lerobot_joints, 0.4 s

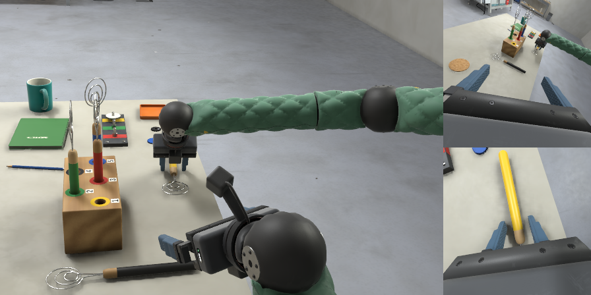R joints 75 12 -83 55 -135 84 91, 1063 -76 17, 36 -35 -86, -71 -71 0, 46. L joints -8 41 44 144 -103 77 5, 517 458 304, 83 -40 -40, -38 -92 13, 110. Torso joints 638. Camera 82 1008 750, 55 -72 -42, -78 -62 5
{"right_j1.pos": 75.3, "right_j2.pos": 11.6, "right_j3.pos": -82.6, "right_j4.pos": 54.6, "right_j5.pos": -134.8, "right_j6.pos": 84.1, "right_j7.pos": 90.5, "right_grip.pos": 42, "left_j1.pos": -8.0, "left_j2.pos": 40.5, "left_j3.pos": 43.7, "left_j4.pos": 143.8, "left_j5.pos": -102.9, "left_j6.pos": 77.4, "left_j7.pos": 5.1, "left_grip.pos": 100, "t1.pos": 638.2}

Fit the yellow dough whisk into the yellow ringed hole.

{"right_j1.pos": 75.3, "right_j2.pos": 11.5, "right_j3.pos": -82.6, "right_j4.pos": 54.3, "right_j5.pos": -134.8, "right_j6.pos": 84.1, "right_j7.pos": 90.4, "right_grip.pos": 5, "left_j1.pos": -8.0, "left_j2.pos": 40.6, "left_j3.pos": 43.7, "left_j4.pos": 143.7, "left_j5.pos": -102.9, "left_j6.pos": 77.3, "left_j7.pos": 5.1, "left_grip.pos": 100, "t1.pos": 638.2}
